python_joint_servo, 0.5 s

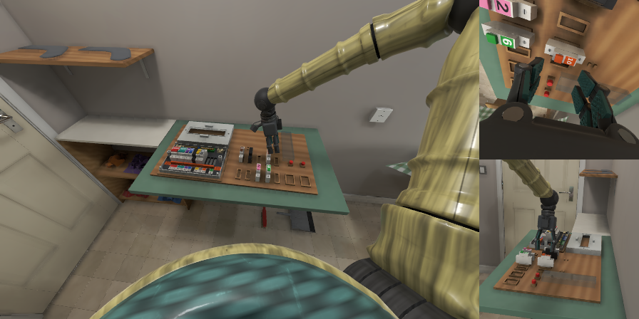R joints 138 33 27 113 -65 -66 -20, 660 -295 127, -10 -26 -96, 94 -34 0, 60. Torso joints 598. Base. Head -12 46. Camera 129 -17 627, 68 -14 -72, -21 -98 0
arm.servo_j([2.410, 0.578, 0.467, 1.975, -1.139, -1.156, -0.354])
arm.gripper.move(0.060)
torso.move(0.598)
base.move(0.000, 0.000, 0.000)
head.move(-0.209, 0.802)

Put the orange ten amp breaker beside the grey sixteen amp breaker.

arm.servo_j([2.395, 0.572, 0.462, 1.973, -1.148, -1.140, -0.349])
